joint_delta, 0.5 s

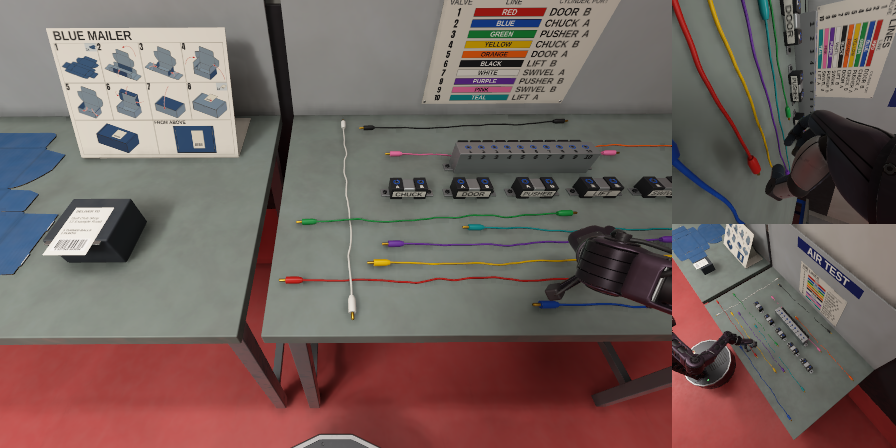R joints 87 82 -116 113 17 -66 49, 441 -470 51, -2 -68 -73, 100 -3 0, 17, tips 14 18 91, 14 59 92, 5 36 63, -9 34 56, -18 33 50. Torso joints 678. Base. Head 0 50. Camera 127 -3 534, 64 0 -77, 0 -100 0

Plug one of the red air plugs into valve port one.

R470477491493472481542497t500502500i499500500m500500500r500500499l500500499 B500500500 E501500
